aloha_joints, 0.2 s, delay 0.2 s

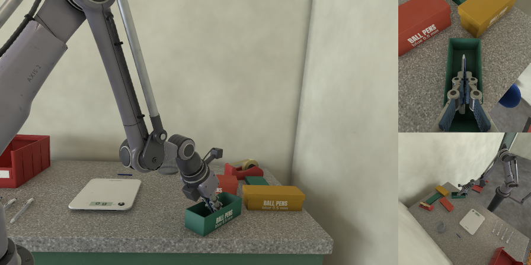R joints 49 34 160 3 53 -6, 343 -383 37, 43 -42 -80, -70 -71 0, 1. Camera -330 -278 371, 98 -7 -19, -6 -100 5
[0.861, 0.599, 2.800, 0.060, 0.931, -0.100, 0.01]

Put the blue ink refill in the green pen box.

[0.861, 0.599, 2.800, 0.060, 0.930, -0.100, 0.15]
